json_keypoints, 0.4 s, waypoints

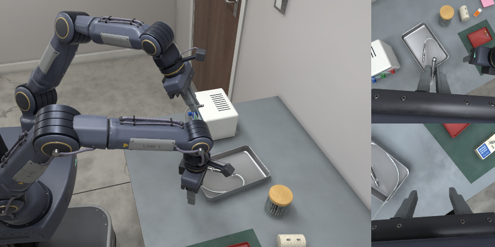R 588 -223 163, 3 1 -100, -44 -90 -3, 60. L 597 -50 340, 45 -16 -88, -35 -94 -1, 9. Camera 483 -773 952, 9 72 -68, 99 -10 3
{"right": {"points": [584.4, -224.5, 283.4, 606.2, -187.3, 164.5, 570.8, -258.9, 162.5]}, "left": {"points": [543.8, -31.6, 445.4, 592.1, -64.1, 339.4, 602.5, -36.6, 339.8]}}

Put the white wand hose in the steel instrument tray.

{"right": {"points": [540.3, -312.2, 312.7, 564.1, -278.5, 193.2, 519.6, -344.9, 192.3]}, "left": {"points": [608.2, -69.3, 431.8, 674.2, -115.4, 342.3, 685.1, -98.7, 344.0]}}
